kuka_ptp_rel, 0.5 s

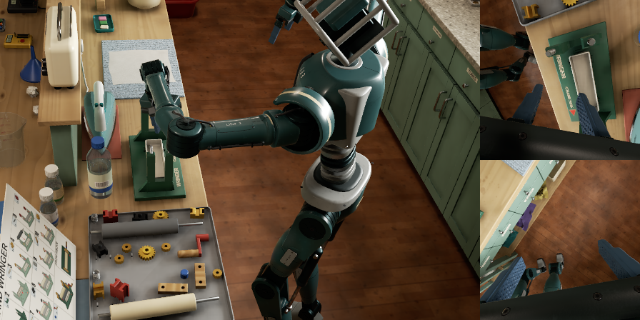R joints 134 75 -107 130 -77 93 -125, 357 -289 1193, 26 1 -96, 0 -100 -1, 110. L joints 95 54 -93 97 -76 93 -34, 448 254 1071, -17 -11 -98, 96 20 -19, 51. Torso joints 485. Base. Camera -415 1521 2286, 33 -68 -65, -86 -50 9

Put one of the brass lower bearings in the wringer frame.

R: PTP_REL {A1 0.00, A2 0.06, A3 0.00, A4 0.00, A5 -0.01, A6 0.00, A7 -0.05}
L: PTP_REL {A1 -0.06, A2 18.08, A3 5.85, A4 12.68, A5 10.71, A6 10.53, A7 -27.04}
L: GRIP(43.5)
